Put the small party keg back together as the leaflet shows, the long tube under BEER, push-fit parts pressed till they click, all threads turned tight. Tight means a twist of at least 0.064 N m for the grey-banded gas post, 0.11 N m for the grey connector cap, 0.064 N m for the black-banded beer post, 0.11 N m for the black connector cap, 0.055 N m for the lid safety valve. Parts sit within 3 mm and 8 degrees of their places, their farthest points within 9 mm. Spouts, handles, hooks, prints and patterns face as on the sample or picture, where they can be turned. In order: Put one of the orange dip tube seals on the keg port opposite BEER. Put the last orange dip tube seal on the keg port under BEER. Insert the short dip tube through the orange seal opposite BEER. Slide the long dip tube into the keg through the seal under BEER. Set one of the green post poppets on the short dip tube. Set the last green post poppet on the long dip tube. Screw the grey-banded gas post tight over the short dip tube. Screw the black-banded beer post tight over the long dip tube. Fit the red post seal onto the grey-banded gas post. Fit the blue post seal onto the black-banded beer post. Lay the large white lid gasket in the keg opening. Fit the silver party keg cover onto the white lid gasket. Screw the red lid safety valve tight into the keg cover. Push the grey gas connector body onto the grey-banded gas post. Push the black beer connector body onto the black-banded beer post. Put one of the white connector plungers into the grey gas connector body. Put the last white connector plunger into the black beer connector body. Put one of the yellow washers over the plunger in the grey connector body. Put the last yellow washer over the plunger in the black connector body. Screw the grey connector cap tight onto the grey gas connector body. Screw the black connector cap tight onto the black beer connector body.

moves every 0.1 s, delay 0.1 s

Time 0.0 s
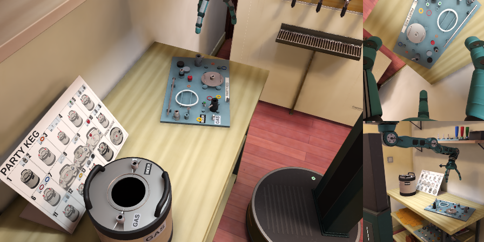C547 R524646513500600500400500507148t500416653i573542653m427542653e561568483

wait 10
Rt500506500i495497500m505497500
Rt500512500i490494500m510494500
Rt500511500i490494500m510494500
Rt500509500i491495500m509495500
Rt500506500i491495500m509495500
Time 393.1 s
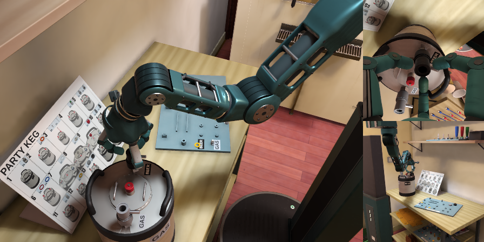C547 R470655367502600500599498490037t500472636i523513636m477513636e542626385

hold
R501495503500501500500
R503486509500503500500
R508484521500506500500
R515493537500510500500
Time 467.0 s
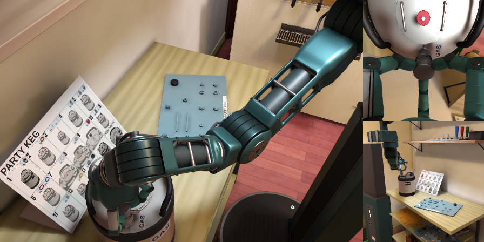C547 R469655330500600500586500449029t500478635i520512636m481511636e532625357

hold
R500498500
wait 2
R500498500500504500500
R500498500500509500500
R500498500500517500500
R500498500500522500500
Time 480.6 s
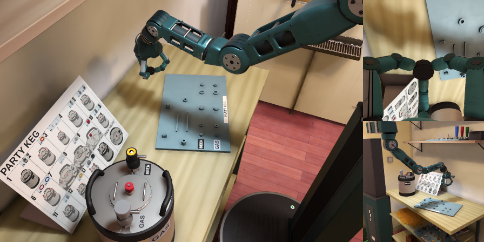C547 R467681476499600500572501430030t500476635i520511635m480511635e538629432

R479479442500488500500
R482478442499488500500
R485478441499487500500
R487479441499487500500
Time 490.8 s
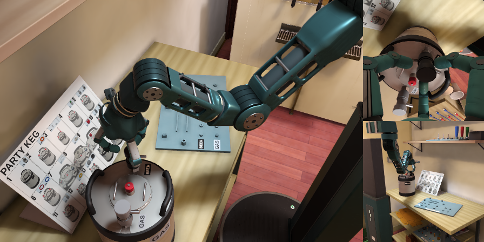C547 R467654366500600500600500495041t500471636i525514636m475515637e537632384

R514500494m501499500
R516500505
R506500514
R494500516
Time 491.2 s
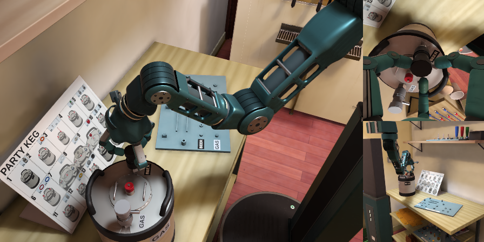C547 R471654367500600500600500495042t500469637i525514636m476514637e540634385

R486500506
R485500495
R494500493
R505501496m503498498
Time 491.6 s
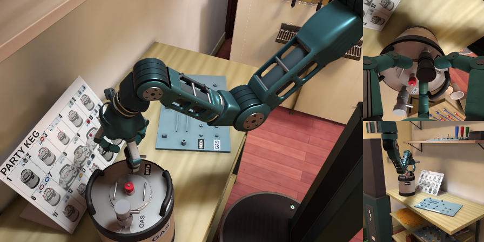C547 R467654367500600500600500495041t500471636i524514636m474515637e537632385

R508500498m502499499
hold
Rm499500500
R500500500
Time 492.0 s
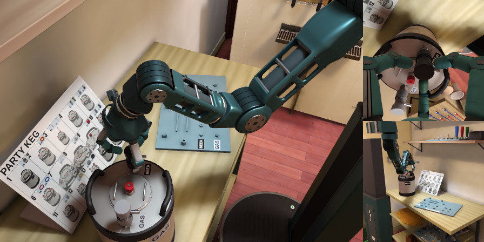C547 R469654367500600500600500495040t500471636i524514636m476514636e539633385

Rt500503500i498499500m502499500
Rt500505500i496498500m504498500
R500500500500501500500i496498500
R501500500500502500500t500504500i496498500m504498500
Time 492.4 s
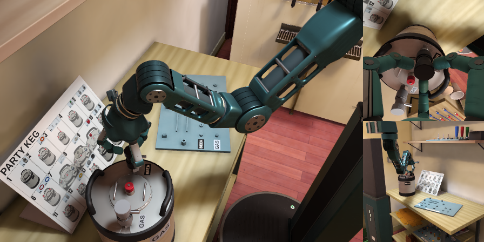C547 R469654367500600500600500494033t500476636i522513637m478513636e539633385

R501500500500506500500i500500499m499500500
R500500500500526500500t500499500i498499499m501499499
R500500500500544500500t500501498i496498497m504498497
R500500499500536500500t500503497i493496496m508496496
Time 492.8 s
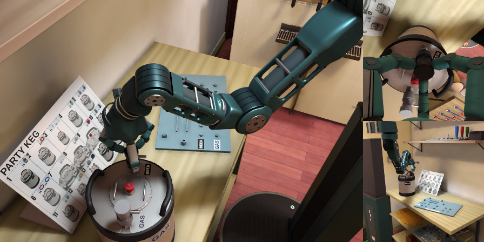C547 R469654367500600499593500462032t500476636i521512636m478513636e538631382

Ri493496496
R500499500
hold
R500499500500501500500t500504498i492495496m507496496
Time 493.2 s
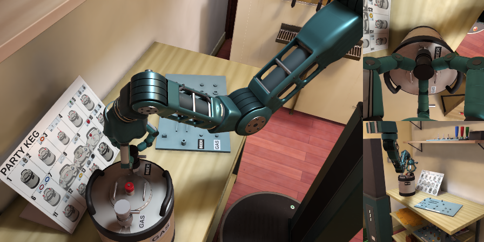C547 R469654367500600499587500450030t500477635i520512636m479512636e537630381

R500499500501504500500t500506497i489494494m511494494
R500499500501508500500t500507496i489493493m511494493
R500499500500516500500
R500499500500521500500
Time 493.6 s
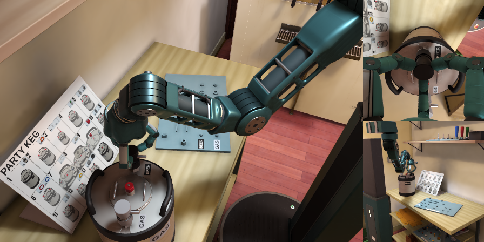C547 R469654367500600500580500440030t500477635i520512636m480512636e536629379

R500499500500516500500
hold
Ri489493493
hold
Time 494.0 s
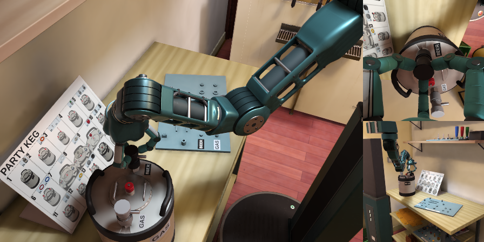C547 R469654367500600500571500430029t500477635i520512636m480512636e535628378

hold
hold
R500498500
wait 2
R500498500500504500500
R500498500500509500500
R500498500500517500500
R500498500500521500500
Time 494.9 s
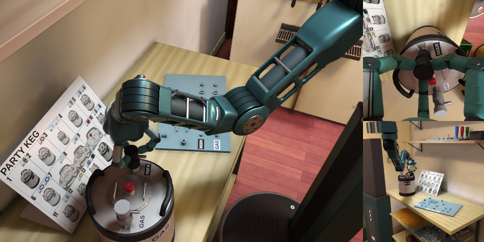C547 R469654367500600500562500421029t500477635i520512636m480512636e534626377

R500498500500516500500
hold
hold
hold
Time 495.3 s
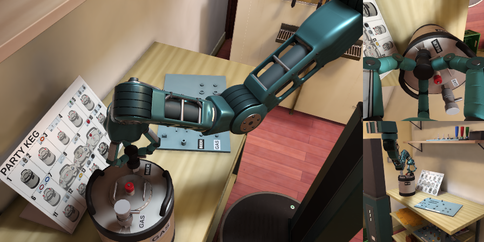C547 R469654367500600500550500414030t500477635i520512636m480512636e533625377

Rt500503498i494496497m505497497
R500498500500499500500t500499500i499500500m501500500
R500498500500498500500i501500500m499500500
R500499500500495500500t500499500i501501500m499501500
R500500500500479500500t500498499i501501499m498501499
R501501500500461500500t500497500i502501499
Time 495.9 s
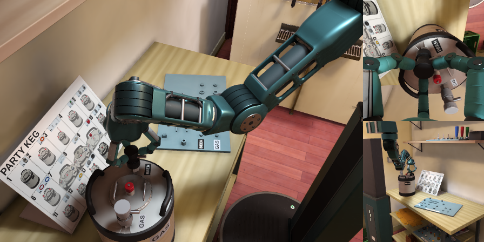C547 R469654367500600500555500417034t500475636i522513637m479512636e534626377

R501501500500450500500t500496500i503502499m497502500
R501501501500449500500
R500501501500449500500
R500501501500452500500t500499501
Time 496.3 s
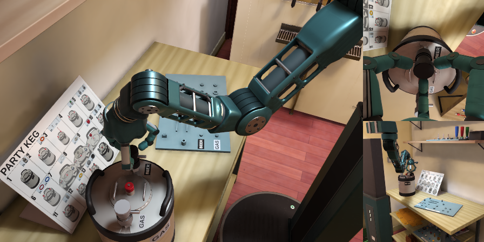C547 R470654366500600500595500470040t500471635i525514636m476514636e538632383

R499500501500469501500
R500500501499487501500m499501501
hold
hold
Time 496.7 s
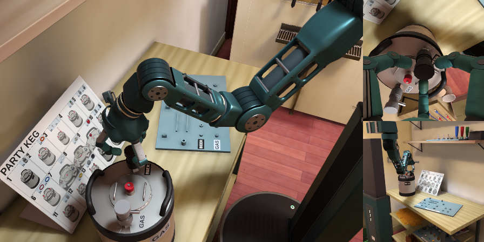C547 R469654367499600500600501507042t500471636i525515636m475514636e539634386

hold
R500500500
hold
R500501500
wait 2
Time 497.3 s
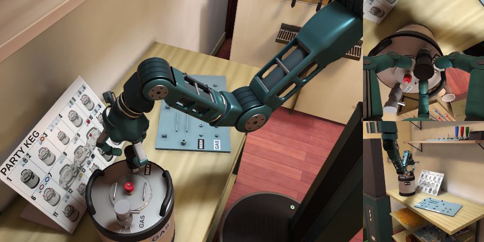C547 R469654367500600499600501507042t500471636i525515636m475515637e539634386

hold
R500500500500501500500t500505500i496498500m505497499
hold
R500500500500502500500t500505500i496498500m504497500
R500500500500506500500t500503500i496498500m504498500
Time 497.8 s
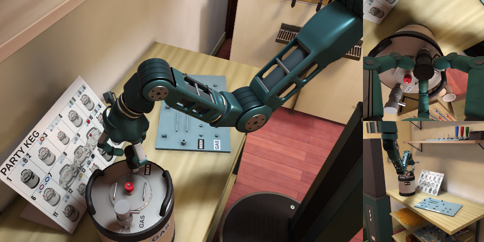C547 R469655367500600499600500506033t500475636i522513636m479512636e539634386

R500500500500526499500t500503500i496498500m500500501
R500500500500548499500t500499499i499500499m501499499
R500500500500560499500t500500498i497498498m504498497
R500500499501559500500t500503497i495497496m507496495
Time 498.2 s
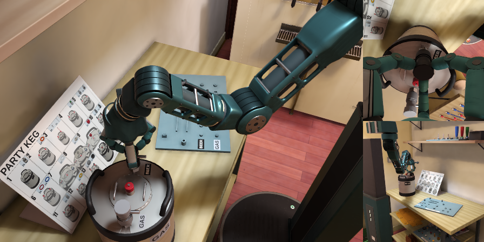C547 R470655367501600499588499452032t500475636i521512636m479512636e537631381

R499499500501539501500i494497497m507496496
R499499500501516501500
hold
Rt500502499i496497498m504497498
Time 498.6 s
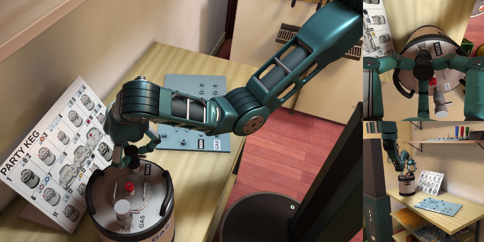C547 R469655367500600500566500425030t500476635i520512636m480511635e535627378

Rt500501500i497498499m503498499
R500499500i497498498
R500499500500502500500t500503498i494496496m506496496
R500499500500505500500t500504498i493495496m507495496
R500499500500512500500m507495496
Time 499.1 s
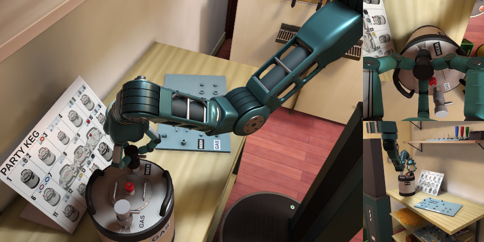C547 R469655367500600500565500424030t500476636i520512636m480511636e534627378

R500499500500520500500t500504498
R500499500500520500500m507495496
R500499501500511500500m507495496
Ri493495496m506495496
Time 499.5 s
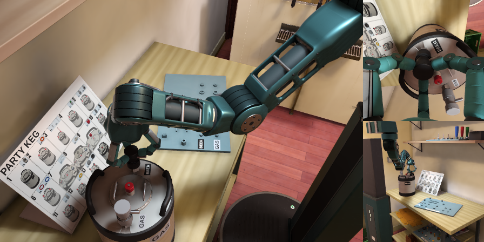C547 R469655367499600500545500411030t500476636i520512636m481511636e532624376

Ri493495496m506495496
Ri493495496m506495496
Ri493495496m506495496
Ri493495496m506495496
R500498501i493495496m506495496
Ri494495496m506495496
Ri494495496m506495496
Rt500505497i492494494m508494495
Rt500506497i491493494m509493494
Rt500505497i493495495m507495495
Rt500501499i497498498m503498498
R500499501500499500500t500499500i501500500m499500500
Rt500498500i501501500m499501500
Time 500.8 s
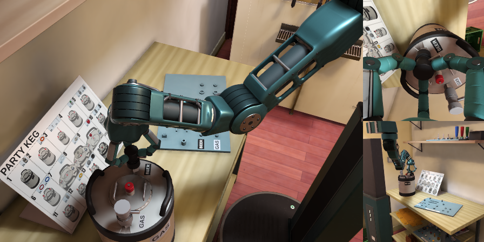C547 R469654367500600500545500411030t500476636i520512636m480512636e532624376

R500499501500494500500t500498500i501501500m499501500
R500499500500477499500t500497500i502501500m498501500
R500500500500458499500t500496500i503502500m497502500
R501501501499448500500
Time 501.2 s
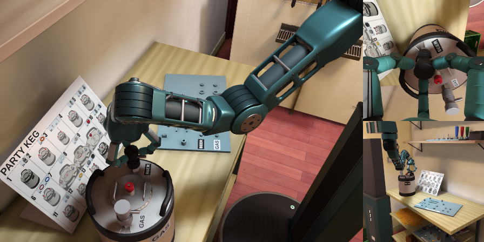C547 R469654367500600500563500422036t500473636i523513636m478513636e535627378

R501500501499446501500m497501500
R501500501500446501500
R500500500500449500500
R500500500500467500500t500500501
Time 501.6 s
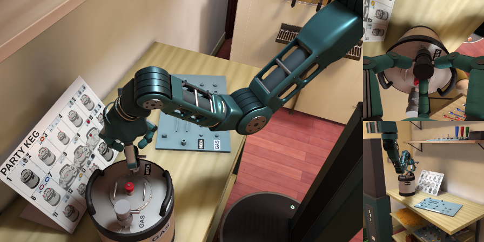C547 R470654367500600500599500487041t500471636i525514636m475514636e539633385

R499500500i501500500
hold
R500500500500500500500
hold
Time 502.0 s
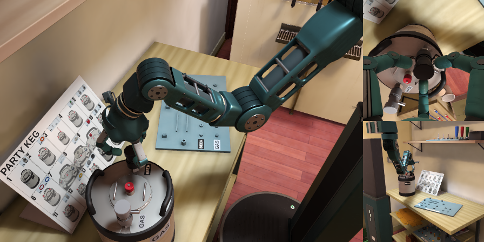C547 R469654367500600500600500507042t500471637i525515636m475515636e539634386

hold
R500500501500501500500t500503500i498499500m502499500
Rt500505500i496497500m504498500
R501500500500502500500t500505500m504498500
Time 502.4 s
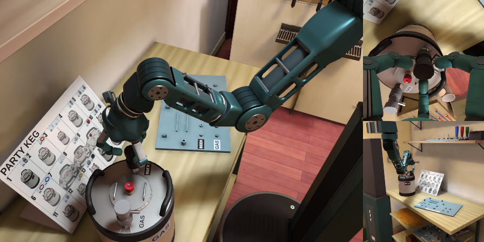C547 R469654367500600500600500506038t500474637i524514636m476514636e539634386

R501500500500506500500t500504500i496497500m504498500
R501500500500526500500t500503500i496497500m504497500
R500500500500548499500t500498500i496497500m501500500
R500500500500561499500t500499499i499500499m501499499
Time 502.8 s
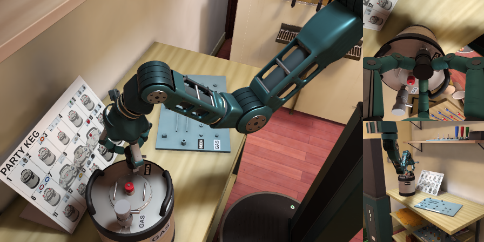C547 R470654367500600499596499472031t500476637i520511637m479512637e538632383

R499500500500559500500t500502498i497498498m504498498
R499500500501538501500t500505497i495497496m507496496
R499500500501516501500i493496496m508495496
Rm507496496
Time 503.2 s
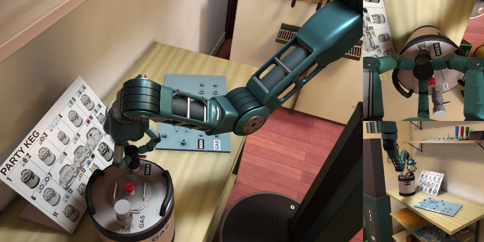C547 R470654367500600500566500425030t500477636i519511636m480512636e535627378

Rt500502499i495497497m504498497
Rt500503499m506497497
R499499500500503500500t500505498i492496496m508496496
R499499500500508500500i492495495m509495495
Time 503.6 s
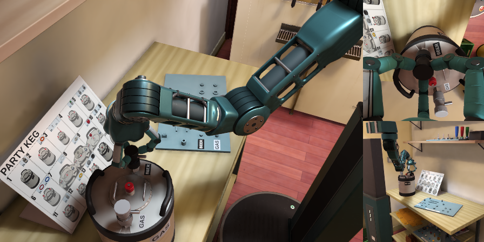C547 R470654367500600500565500424029t500477636i519511636m480512636e535627378

R499499500500516500500t500505497i491495495
R500499500500521500500t500506497i490494494m510495494
R500499501500516500500t500507496i489494493m511494493
Ri488493493m512494493
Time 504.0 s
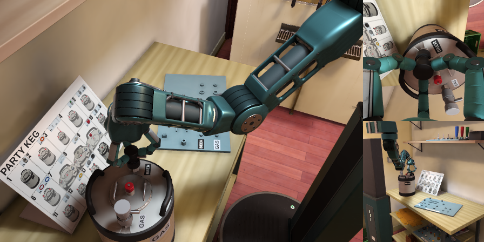C547 R470654367499600500546500411029t500477636i519511636m480511636e532624376

Rt500504497i492495495m508496495
Rt500505497i491495494m509495495
Rt500504498i492496496m508496496
Rt500502500i497498499m503499499
Rt500499500i501500500m499500500
R499500500500499500500
R499500500500494500500t500498499i501501499m499501499
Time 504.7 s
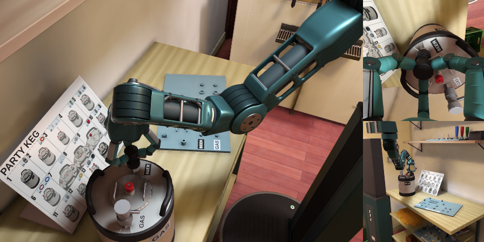C547 R470654367499600500545500411032t500476636i520512637m479512637e532624376

R500500500499477499500t500497499i502501499m498501499
R500500500499458499500t500495500i504503500m496502500
R501501501500448500500i505503500
R501500501500446501500t500498501i503502500
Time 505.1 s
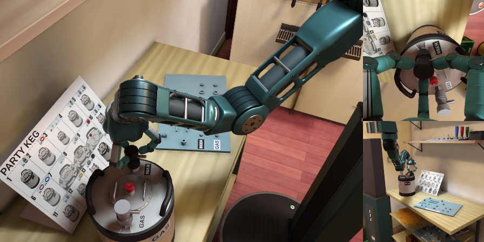C547 R469654367501600499576499435039t500472636i524514636m476514636e536629380

R501500501500446501500
R500500501500449501500
R499500501500467500500
R499500500500487500500
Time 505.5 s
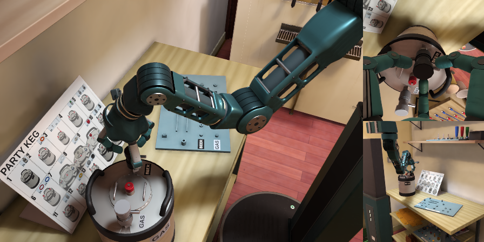C547 R469654367499600500600501502042t500471636i526515636m475514636e539634386

hold
R501500500500500500500
hold
hold
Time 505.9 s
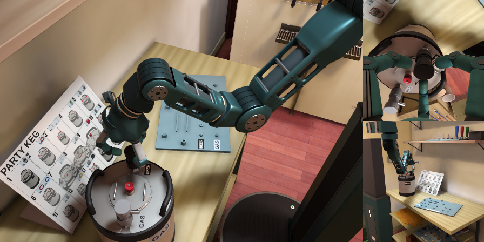C547 R469654367500600500600500507042t500471637i526515636m475514636e539634386

hold
hold
R500501500
R500501499
hold
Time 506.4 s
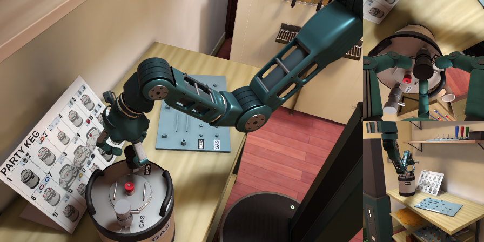C547 R469654367500600500600500507042t500471636i526515636m475514636e539634386

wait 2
Rt500506500i496498500m504498500
R500500500500501500500
R500500500500502500500t500505500i496498500m504498500
R500500500500506500500t500503500i496498500m504498500
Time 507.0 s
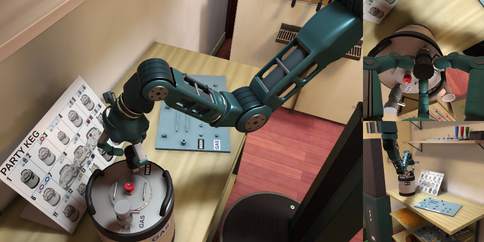C547 R469654367500600500600500506034t500476637i523513636m478513636e539634386

R500500500500526500500t500498500i496498500m504498500
R501500500500548499500i498499500m500500499
R500500499500560500500t500501499i498499499m503498498
R499500499500559500500t500504498i496498497m505497497
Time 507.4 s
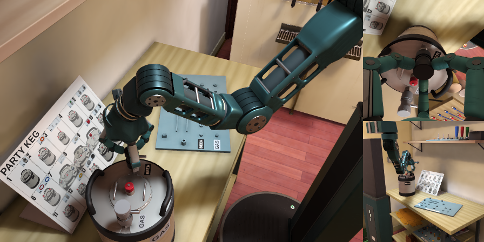C547 R470654367501600500592499462032t500474637i520512637m479512637e537631381

R498500500500539501500t500506497i494496496m508496496
hold
Rt500504498
hold
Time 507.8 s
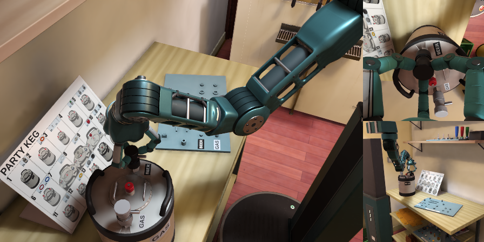C547 R469655367500600499566500425029t500477636i520511636m480511636e535627378

R499499500500500500500t500503498m506497497
R499499500500504500500t500504498i493496496m507496496
R500499500500508500500t500506497i491495495m509495495
R500499500500516500500t500507496i490494494m510495494
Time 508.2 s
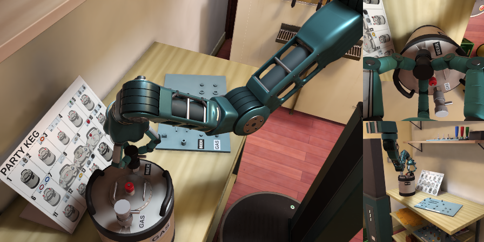C547 R469655367500600499563500423029t500477636i520511636m481511636e534627378

R499499500500521500500t500508496i489494493m511494493
R499499500500516499500t500505497i493496496m508496495
R499499500500507500500m508496495
Rt500506496i491495494m509495494
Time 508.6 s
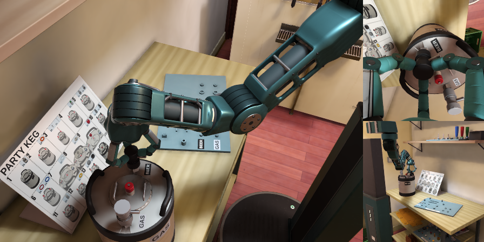C547 R469655367500600500545500410029t500477636i520511636m481511636e532624376

R500499500500500500500t500507496i490494494m511495494
Rt500506497i492495495m509496495
Rt500502499i497498498m503498498
R499499500500499500500t500499500i501500500m499500500
R499499500500498500500t500498500i501501500m499501500
R500500500500494500500t500498500i501501500m498501500
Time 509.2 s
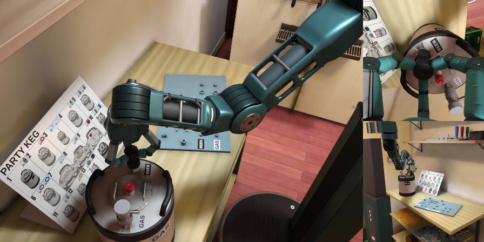C547 R469654367500600500545500411031t500476636i521512636m480512636e532624376

R500500500500477500500t500498500i502501500m498501500
R500501500500458500500t500496500i504502500m496502500
R500501501500448500500i504502500m496502500
R501500502500446500500i503502500
